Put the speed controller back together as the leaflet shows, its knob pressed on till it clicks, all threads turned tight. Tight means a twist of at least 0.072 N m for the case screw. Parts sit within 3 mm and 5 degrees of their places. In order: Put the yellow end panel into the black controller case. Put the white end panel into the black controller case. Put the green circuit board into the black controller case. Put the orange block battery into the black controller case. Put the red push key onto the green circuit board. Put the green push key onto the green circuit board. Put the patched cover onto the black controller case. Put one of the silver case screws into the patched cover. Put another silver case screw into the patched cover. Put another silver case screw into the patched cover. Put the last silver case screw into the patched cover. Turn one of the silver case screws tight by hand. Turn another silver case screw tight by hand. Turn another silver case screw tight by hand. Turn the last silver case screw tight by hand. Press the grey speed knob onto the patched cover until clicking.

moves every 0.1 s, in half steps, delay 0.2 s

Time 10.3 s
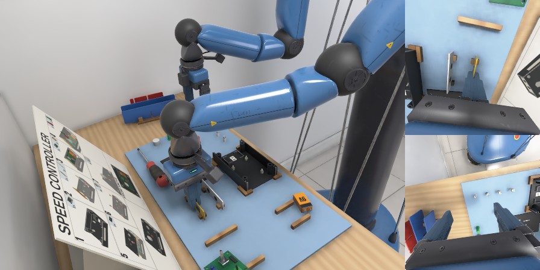C534 R487619461500600500552500415094e561582483 L485633373500600500414500448001e563561384

L505450503500482500500
L515442506500466500500
L534454513500450500500
L552476521500438500500
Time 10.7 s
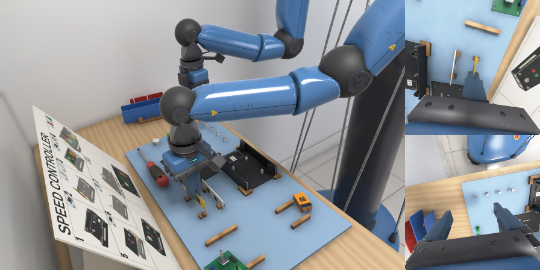C534 R487619461500600500552500415094e561582483 L486624374500600500420500440001e565563385

L569492528501428498500
L581500532501420498500
L586502534500416500500
L589502536500414500500
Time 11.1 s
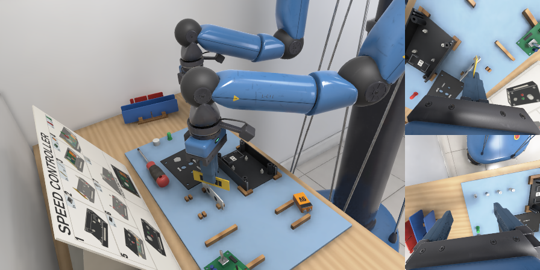C534 R487619461500600500552500415094e561582483 L498619379500600500459499409001e575570387

L588502535501414498500
L582502533501420498500
L567504527501434498500
L549508519501450498500
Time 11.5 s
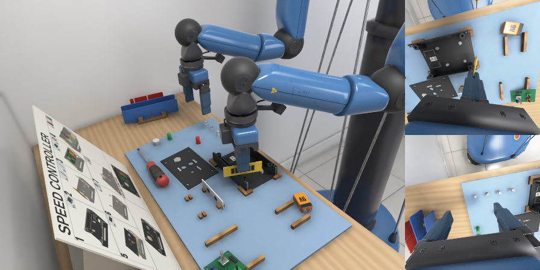C534 R487619461500600500552500415094e561582483 L517619386499600499522499402001e593578391

L528516511500470500500
L511522506500488500500
L502516501
hold
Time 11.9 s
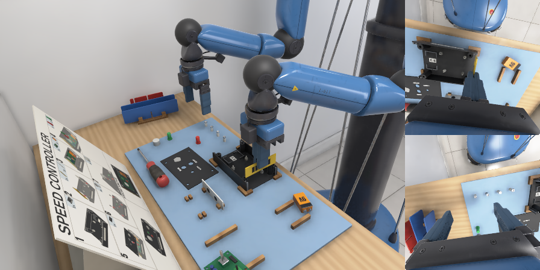C534 R487619461500600500552500415094e561582483 L527622390500600499552500415001e604581392

L502500501
hold
hold
hold
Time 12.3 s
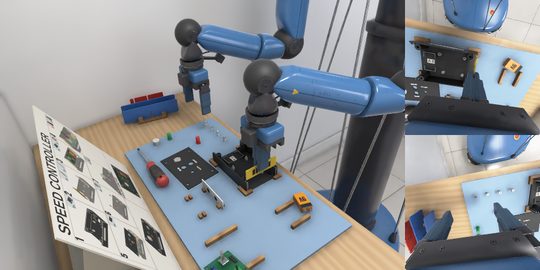C534 R487619461500600500552500415094e561582483 L527623390500600499552499415001e605581392

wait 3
L500502500
L500504500
L500506500
L500508500
